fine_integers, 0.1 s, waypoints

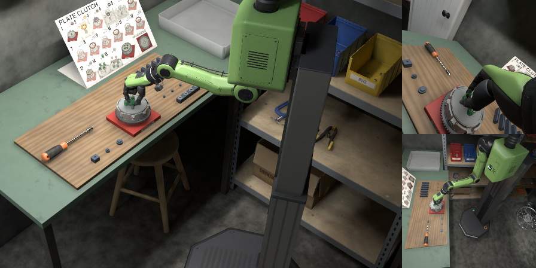R 507 -165 979, 15 0 -99, 99 -3 15, 4, tips 16 34 125, 16 61 126, 6 44 68, -10 41 60. Base. Camera -66 1321 2317, 15 -71 -69, -97 -24 4
50741,-16548,97939,21704,21162,1601,415,1571,3351,12456,1602,6095,12562,600,4437,6793,-968,4148,6033,0,0,0

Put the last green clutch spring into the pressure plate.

50935,-16501,97539,22396,21644,426,0,1601,3820,12345,1650,5661,12450,595,4438,6784,-966,4151,6025,0,0,0
